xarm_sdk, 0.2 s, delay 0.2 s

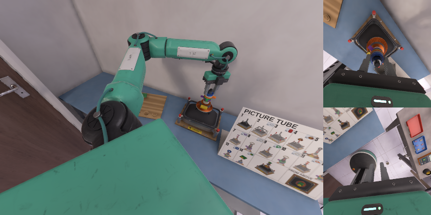R 454 -292 339, 1 0 -100, 17 -99 0, 18. L 569 335 262, 1 0 -100, 92 -39 1, 40. Base. Head 59 47. Camera 95 68 643, 35 59 -73, 86 -52 0
right.set_servo_cartesian([453.6, -291.9, 339.0, 179.8, -0.4, 9.9])
right.set_gripper_position(139)
left.set_servo_cartesian([569.1, 334.9, 261.5, 179.4, -0.2, 67.3])
left.set_gripper_position(306)
base.move(0.0, 0.0, 0.0)
head.move(59.0, 46.9)

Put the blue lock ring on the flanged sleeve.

right.set_servo_cartesian([454.0, -291.7, 338.9, 179.7, -0.3, 9.9])
left.set_servo_cartesian([570.0, 334.4, 260.0, 180.2, -0.2, 52.7])
left.set_gripper_position(229)
head.move(58.8, 46.9)
